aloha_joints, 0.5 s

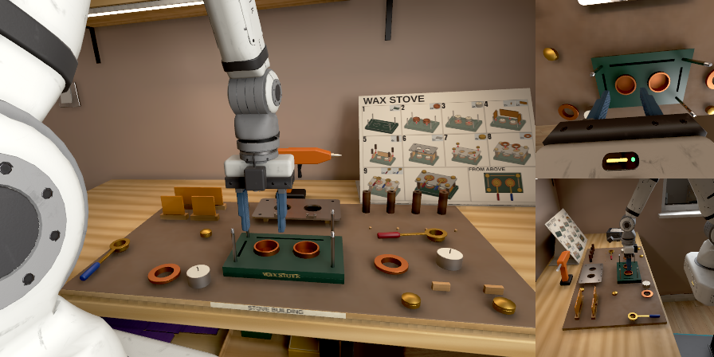R joints 2 26 128 0 27 -11, 468 -15 84, 0 0 -100, 14 -99 0, 54. Torso joints 587. Base. Camera -13 -204 329, 90 33 -30, 32 -94 -6
[0.039, 0.448, 2.227, 0.007, 0.463, -0.187, 0.49, 0.587, 0.000, 0.000, 0.000]

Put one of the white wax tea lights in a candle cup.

[-0.097, 0.255, 2.362, 0.006, 0.523, -0.050, 0.49, 0.587, 0.000, 0.000, 0.000]
